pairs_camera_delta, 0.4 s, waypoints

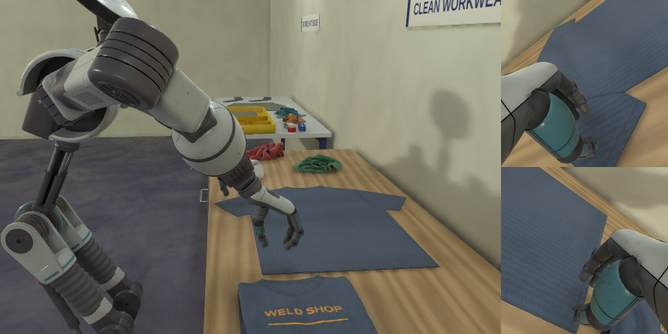R 70 202 1181, 0 96 29, 100 -2 6, 40, tips 21 27 153, 30 88 155, 6 88 154. L -60 91 1626, 0 96 29, -100 2 -7, 40, tips 21 -28 153, 30 -88 155, 6 -88 154. Base. Camera 1417, 0 -96 -29

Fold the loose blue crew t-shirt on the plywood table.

R: position x=+0 y=+24 z=+6 rotation rx=+0.2 ry=+0.0 rz=-0.1 grip=+1 thumb thumb_x=+0 thumb_y=+0 thumb_z=+0 index index_x=+0 index_y=+0 index_z=+0 middle middle_x=+0 middle_y=+0 middle_z=+0 | L: position x=-3 y=+5 z=+1 grip=+1 thumb thumb_x=+0 thumb_y=+0 thumb_z=+0 index index_x=+0 index_y=+0 index_z=+0 middle middle_x=+0 middle_y=-1 middle_z=+0 | base forward=+0 left=+0 turn_left=+0.0
